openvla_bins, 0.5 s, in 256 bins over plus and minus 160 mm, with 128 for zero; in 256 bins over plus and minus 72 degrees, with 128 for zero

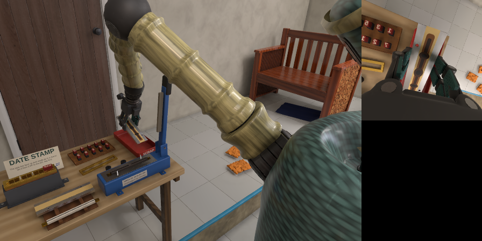R -256 12 1232, -24 70 67, 75 -31 58, 55. Base. Camera 695, 0 -89 -46

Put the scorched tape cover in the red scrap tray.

129 127 133 127 130 130 109 128 128 128
